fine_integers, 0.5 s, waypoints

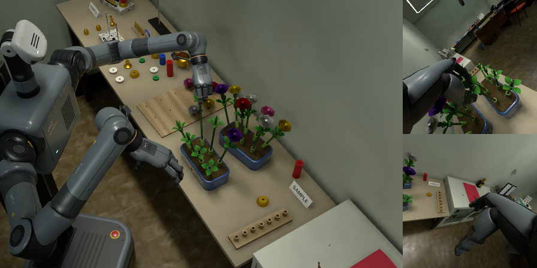R 500 -176 1260, 0 0 -100, 100 0 0, 96, tips 17 -13 122, 29 106 123, 6 107 125, -18 107 121. L 522 344 1035, 12 -24 -96, -42 87 -26, 10, tips 17 -27 123, 25 -63 124, 6 -45 64, -13 -42 56. Base. Camera 758 -931 2333, -12 64 -76, 98 19 1
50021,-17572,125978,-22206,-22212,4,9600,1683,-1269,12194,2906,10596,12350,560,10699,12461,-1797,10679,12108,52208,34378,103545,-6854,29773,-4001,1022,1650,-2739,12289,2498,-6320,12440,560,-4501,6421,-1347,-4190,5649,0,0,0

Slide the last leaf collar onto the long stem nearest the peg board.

50016,-17563,125981,-22208,-22208,-2,9600,1682,-1267,12195,2905,10594,12350,560,10697,12462,-1797,10676,12109,52282,34064,102366,-6852,29770,-3993,0,1760,-3547,12121,2402,-5414,12191,560,-4502,6412,-1334,-4194,5640,0,2,-3
